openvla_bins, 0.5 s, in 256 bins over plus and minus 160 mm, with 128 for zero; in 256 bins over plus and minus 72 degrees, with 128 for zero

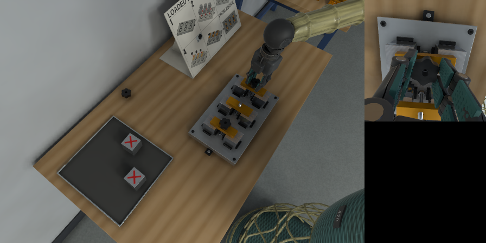R 282 -153 945, -2 47 88, 67 67 -33, 35. Base. Camera 855, 2 -47 -88

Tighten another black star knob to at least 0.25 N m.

128 128 128 129 105 85 112 128 128 128
